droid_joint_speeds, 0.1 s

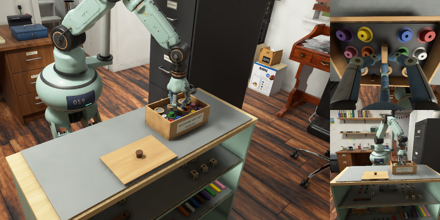R joints -30 36 91 -4 43 149, 463 288 893, 3 4 -100, -44 -90 -5, 16, tips 0 -18 147, 14 7 146, -13 7 146. Torso joints 267. Base. Camera 1250 -403 1506, -67 53 -52, 59 81 6

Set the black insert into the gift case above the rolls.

[0.00, 0.00, 0.00, 0.00, 0.00, 0.00, 0.85, 0.000, 0.000, 0.000, 0.013, 0.015, 0.002, -0.012, 0.010, 0.001, 0.000, 0.000, 0.000, 0.00]
